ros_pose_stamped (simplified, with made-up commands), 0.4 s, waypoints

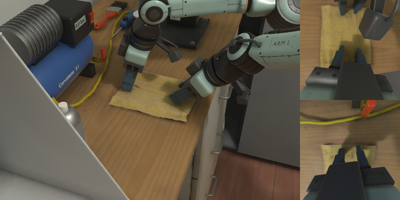R 564 -242 20, 30 -4 -95, -4 -100 3, 36. L 428 -201 24, 59 -33 -74, -44 -90 5, 36. Camera 404 461 541, 12 -77 -63, -99 -13 -2
right_pose: {position: {x: 0.5645, y: -0.2420, z: 0.0204}, orientation: {x: 0.988, y: -0.015, z: 0.153, w: 0.019}}
right_gripper: {position: 0.0357}
left_pose: {position: {x: 0.4279, y: -0.2014, z: 0.0241}, orientation: {x: 0.910, y: -0.201, z: 0.346, w: 0.104}}
left_gripper: {position: 0.0358}

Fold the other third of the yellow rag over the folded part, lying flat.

right_pose: {position: {x: 0.5754, y: -0.1700, z: 0.0523}, orientation: {x: 0.982, y: 0.000, z: 0.190, w: 0.000}}
left_pose: {position: {x: 0.4318, y: -0.1346, z: 0.0533}, orientation: {x: 0.898, y: -0.223, z: 0.367, w: 0.095}}
